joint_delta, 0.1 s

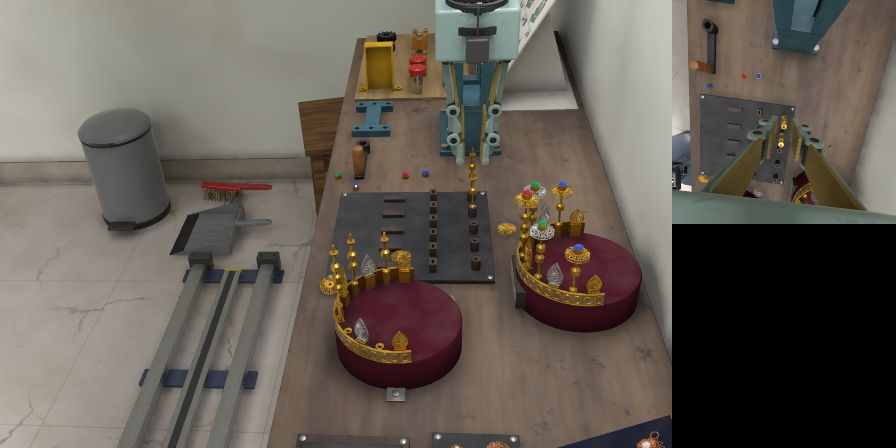R joints -42 58 80 0 42 -48, 711 619 110, 0 0 -100, 100 0 0, 25. Torso joints 229. Camera 657 -476 730, -13 81 -57, 99 11 -8

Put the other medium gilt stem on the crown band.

R500509503500485500500
